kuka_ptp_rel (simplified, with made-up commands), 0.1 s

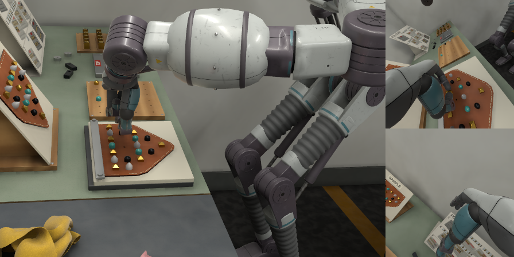R joints 109 36 -39 104 54 -111 43, 772 -186 1200, 0 0 -100, 100 0 0, 119, tips 21 -14 152, 30 130 154, 6 130 155. L joints 103 62 -78 94 113 -71 -69, 697 313 836, 1 4 -100, 6 100 4, 0, tips 24 -42 134, 27 -69 136, 8 -56 79. Torso joints 374. Camera 1036 1355 1357, -40 -81 -42, -91 41 8

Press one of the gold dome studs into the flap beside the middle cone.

L: PTP_REL {A1 -0.32, A2 -0.10, A3 0.07, A4 -0.50, A5 0.18, A6 -0.25, A7 -0.93}
L: GRIP(0.3)
